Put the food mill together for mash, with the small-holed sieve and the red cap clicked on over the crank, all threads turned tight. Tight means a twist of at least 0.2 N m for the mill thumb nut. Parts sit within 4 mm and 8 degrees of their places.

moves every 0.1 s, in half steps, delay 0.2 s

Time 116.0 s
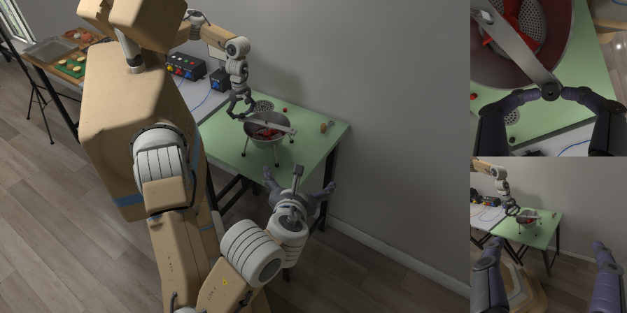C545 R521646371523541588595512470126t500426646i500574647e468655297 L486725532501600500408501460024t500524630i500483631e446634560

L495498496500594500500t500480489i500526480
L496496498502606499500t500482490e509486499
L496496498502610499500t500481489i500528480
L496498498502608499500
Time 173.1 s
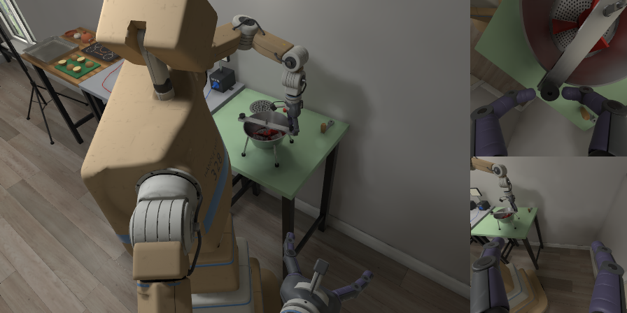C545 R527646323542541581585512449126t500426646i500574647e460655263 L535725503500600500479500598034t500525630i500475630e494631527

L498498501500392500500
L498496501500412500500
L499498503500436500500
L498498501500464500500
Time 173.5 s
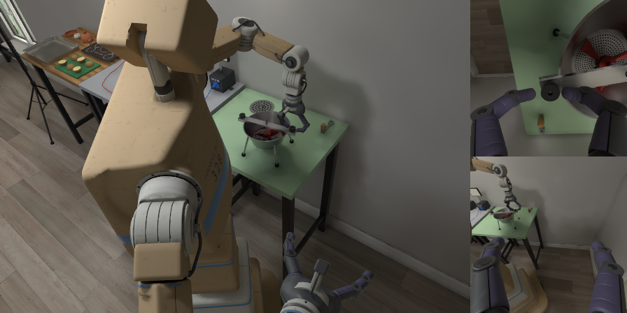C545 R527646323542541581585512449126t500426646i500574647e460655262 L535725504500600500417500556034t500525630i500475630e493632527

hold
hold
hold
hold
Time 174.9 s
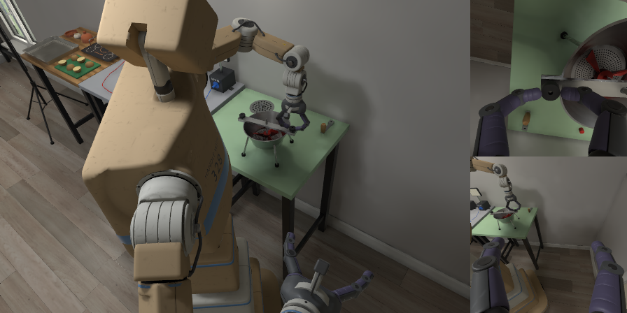C545 R527646323542541581585512449126t500426646i500574647e460655262 L535725504499600500409500541024t500524630i500483631e493633527

L496498500500606500500t500487493i500520487
L496498500500610500500t500486492i500523485
L496498500500612500500t500484491i500525483
L496498501500612500500i500526482
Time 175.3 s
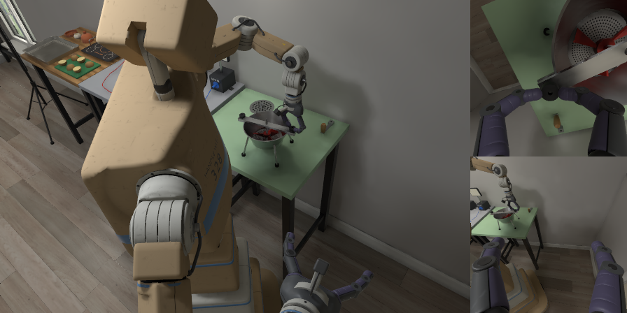C545 R527646323542541581585512449126t500426646i500574647e460655262 L535725504500600500442500582020t500521629i500484630e493631527

L496498501500612500500t500481490i500528481e509490496
L496498501500610500500
L496498501500610500500
L496498501498610501500
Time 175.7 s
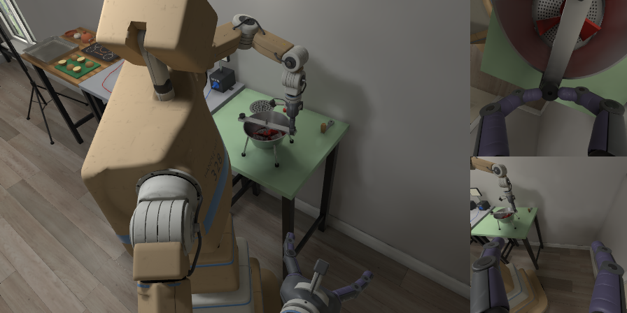C545 R527646323542541581585512449126t500426646i500574647e460655262 L535725504500600500528500596020t500520629i500484630e494630527

L496500501497612499500
L496500501499610498500e507490497
L498500501500612500500
L499500503500612500500
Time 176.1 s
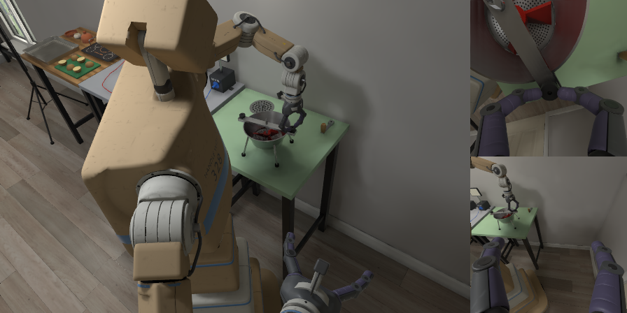C545 R527646323542541581585512449126t500426646i500574647e460655262 L534725504500600500587501549020t500520630i500484631e494628527

L499500503500610500500
L499500503500608500500
L499500503500612500500
L499500503499610498500e507488497
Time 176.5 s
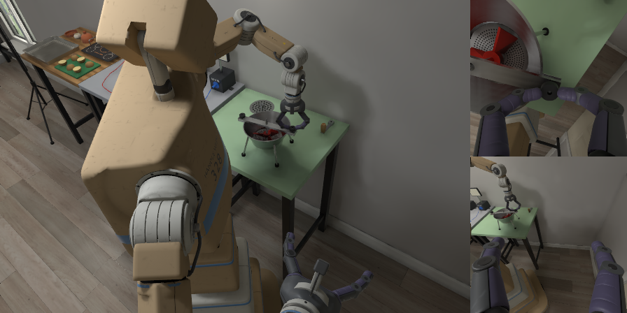C545 R527646323542541581585512449126t500426646i500574647e460655262 L534725504500600500596500473020t500520630i500483631e495626526

L499500503499612498500
L499500503500612500500
L500500500500610500500
L500500500500608500500
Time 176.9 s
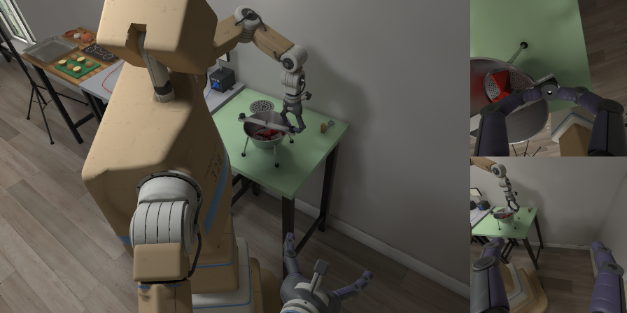C545 R527646323542541581585512449126t500426646i500574647e460655262 L534725504500600500548500412020t500520630i500484631e496624526

L500500500500588500500
L498500501500566500500e510490494
L498500501500534500500
L498500501500514500500
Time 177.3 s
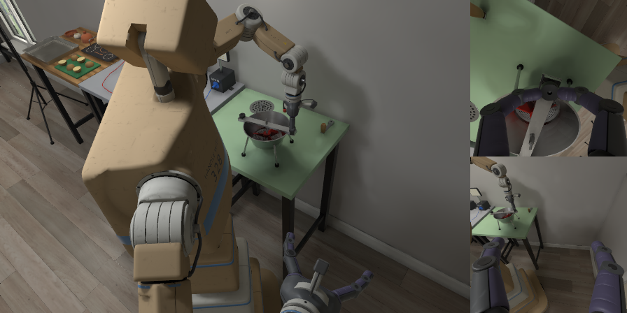C545 R527646323542541581585512449126t500426646i500574647e460655262 L535725504500600500477500403020t500520630i500484631e497622525

hold
hold
L498500501500498500500t500486492i500523486
Lt500495498i500509496
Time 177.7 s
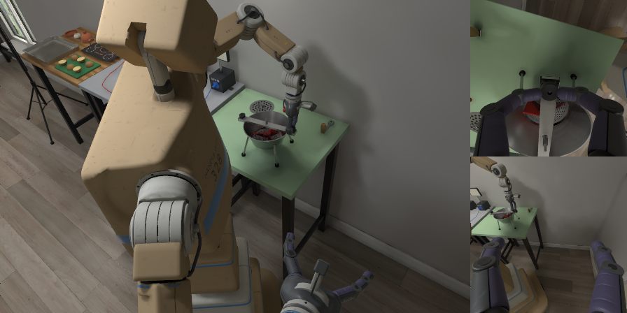C545 R527646323542541581585512449126t500426646i500574647e460655262 L535725504500600500461500408020t500520630i500484631e498621525

L498500501500496500500t500501500i500499500
L498500501500492500500t500503500i500497500
L498500501500476500500t500505500i500495500
L498498501500458500500t500507500i500492500
L496498501500430500500
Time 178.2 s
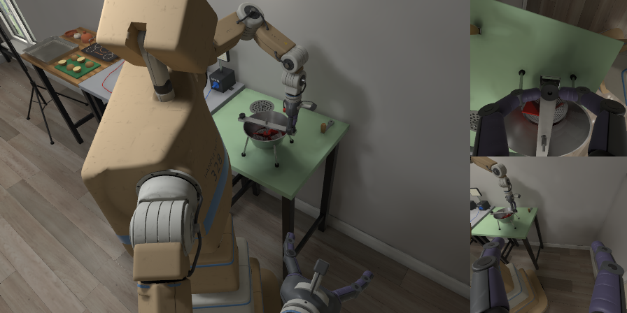C545 R527646323542541581585512449126t500426646i500574647e460655262 L535725504499600500465500406024t500522630i500482631e498621525

L496498500500404500500t500501500i500496500
L496498500500394500500t500498500
L496498500500390500500
L496498500502388499500
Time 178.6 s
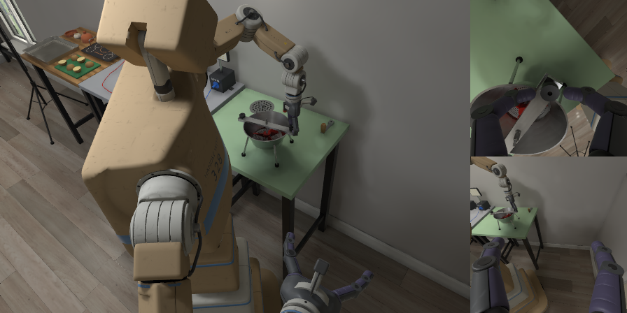C545 R527646323542541581585512449126t500426646i500574647e460655262 L535725504499600500518500402036t500527630i500475631e497623525

L497496499502390499500e500506500
L497498499500388500500
L497496499500390500500
L497498499500388500500
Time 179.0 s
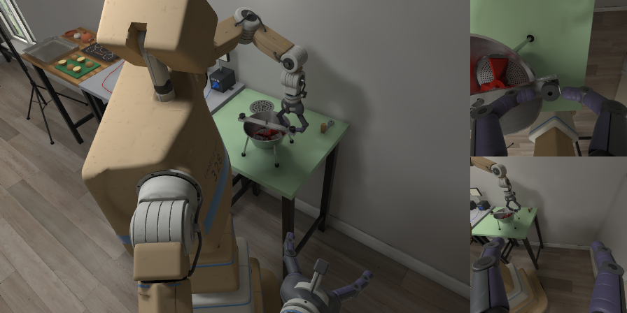C545 R527646323542541581585512449126t500426646i500574647e460655262 L534725504500600500583500444034t500525630i500475631e495625526

L497498499500390500500
L499498498500388500500
L497498499501392502500e503504497
L499498498500390500500
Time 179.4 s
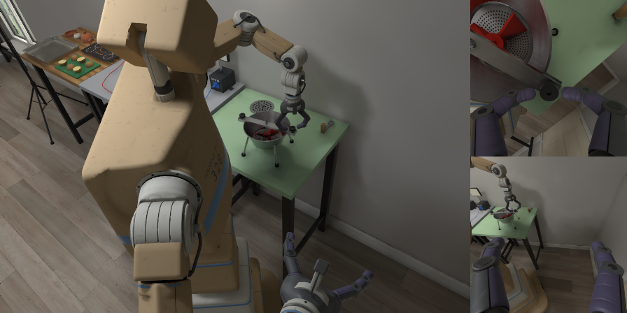C545 R527646323542541581585512449126t500426646i500574647e460655262 L534725504500600500598500520034t500525630i500475631e494627527

L499498498500388500500
L497498499500390500500
L498498501500390500500
L500496500500390500500
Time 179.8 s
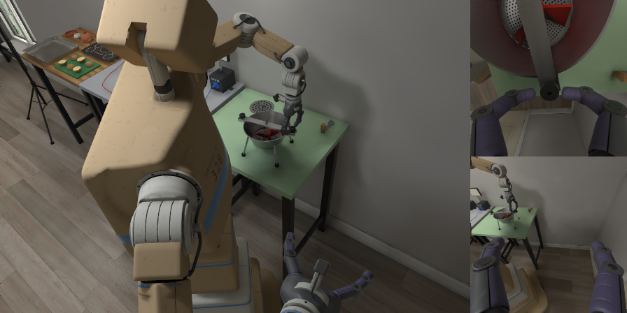C545 R527646323542541581585512449126t500426646i500574647e460655262 L534725504500600500555500584034t500525630i500475631e494629527

L500498500500388500500e505506496
L500498500500388500500
L500498500500390500500
L498498501500390500500
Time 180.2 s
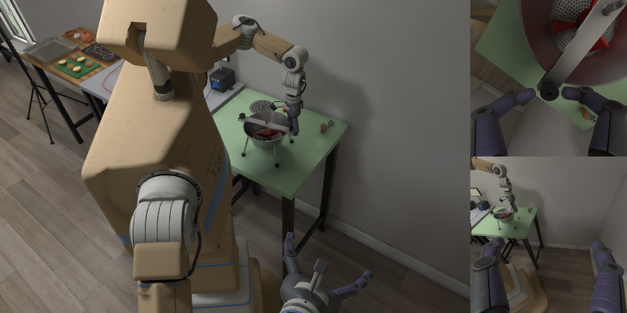C545 R527646323542541581585512449126t500426646i500574647e460655262 L535725504500600500480500598034t500525630i500475631e494631527

L498498501500394500500
L498496501500412500500
L498496501500434500500
L498498501500464500500
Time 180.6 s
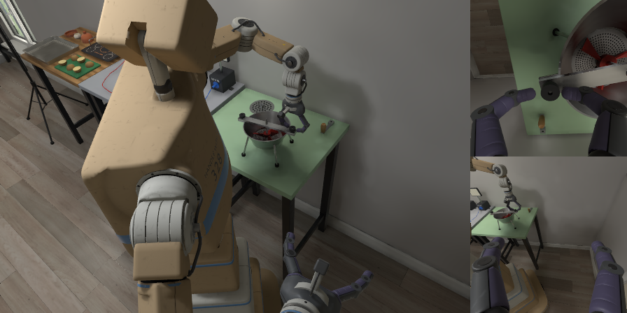C545 R527646323542541581585512449126t500426646i500574647e460655262 L535725504500600500417500556034t500525630i500475631e493633527

L498498501
hold
hold
Lt500495500i500506499
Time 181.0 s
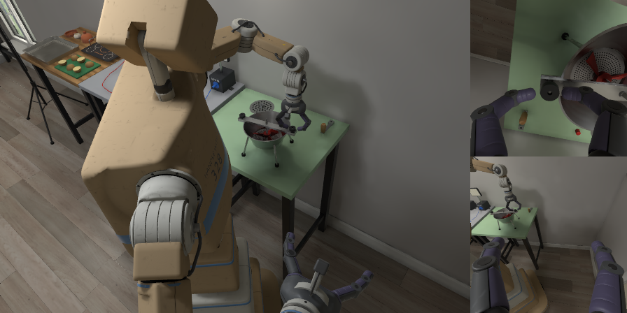C545 R527646323542541581585512449126t500426646i500574647e460655262 L535725504500600500407500536034t500525630i500475631e493634527

hold
L497498499500502500500
Lt500502500i500505500
L498498501500504500500t500503500i500505500
L498498501500508500500
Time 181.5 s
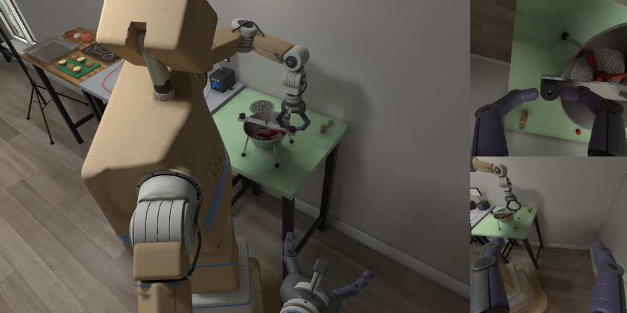C545 R527646323542541581585512449126t500426646i500574647e460655262 L535725504500600500407500537025t500522630i500480630e493634527

L498498501500520500500t500499500i500501500
L496498500500538500500t500491496i500510494e503488501
L496498500500566500500t500484492i500520487
L496496500500590500500t500481489i500526481
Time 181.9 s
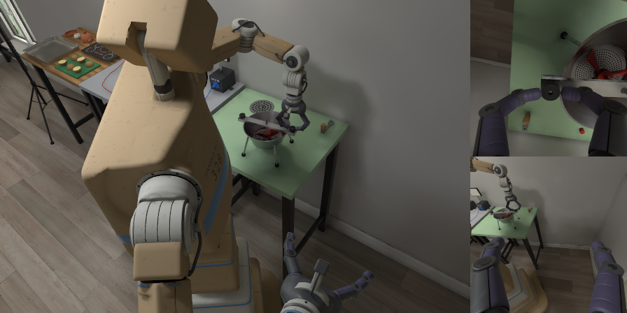C545 R527646323542541581585512449126t500426646i500574647e460655262 L535725504499600500409500541025t500524630i500483631e493634527

L497496499499602498500t500484491i500526482
L497496499499606498500t500482491i500527482
L496496500500604500500
L496498500500606500500t500482490i500528481
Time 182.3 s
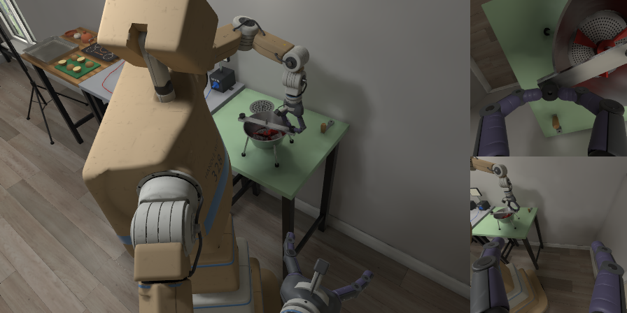C545 R527646323542541581585512449126t500426646i500574647e460655262 L535725504500600500449500586020t500520629i500484630e494632527

L496498501500606500500i500528480
L496498501500604500500e504486499
L496498501500606500500
L496498501500606500500
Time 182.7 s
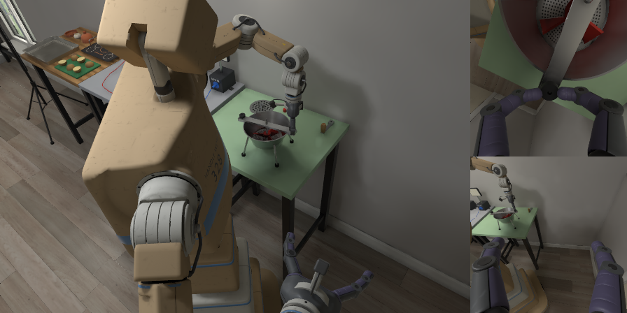C545 R527646323542541581585512449126t500426646i500574647e460655262 L535725504500600500520500598019t500520630i500484631e494630527

L496498501500602500500
L497498503500606500500
L499498503498604501500
L499498503498604501500
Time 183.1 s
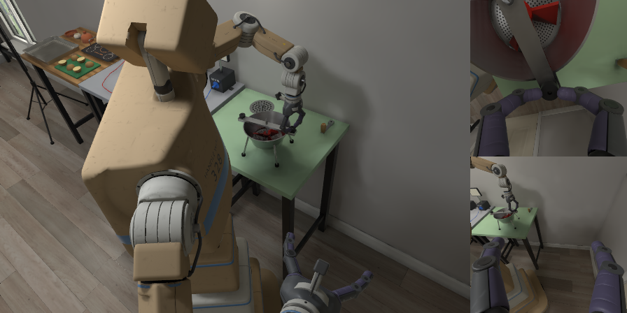C545 R527646323542541581585512449126t500426646i500574647e460655262 L534725504500600500582500558019t500519630i500484631e494628527

L499498503499598498500e506488498
L499500503499594498500
L499500503500584500500
L499500503500580500500
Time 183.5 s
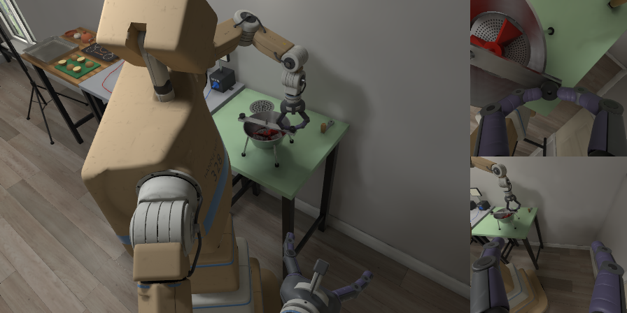C545 R527646323542541581585512449126t500426646i500574647e460655262 L534725504500600500599500488019t500519630i500484631e495627526

L499502503500576500500
L499502503500574500500
L499502503500572500500
L501504502500570500500
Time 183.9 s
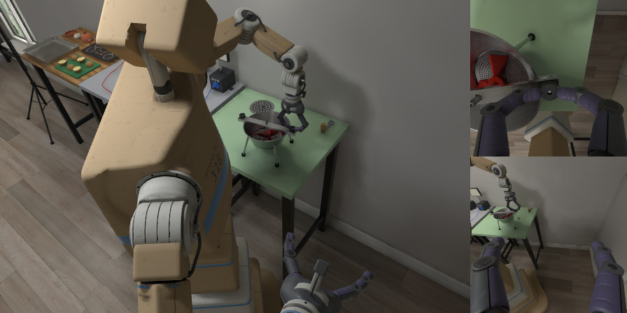C545 R527646323542541581585512449126t500426646i500574647e460655262 L534725504500600500581500441019t500519630i500484631e496625526

L501504502500568500500e509490494
L501502502498566501500
L501502502498564501500
L501502502500562500500
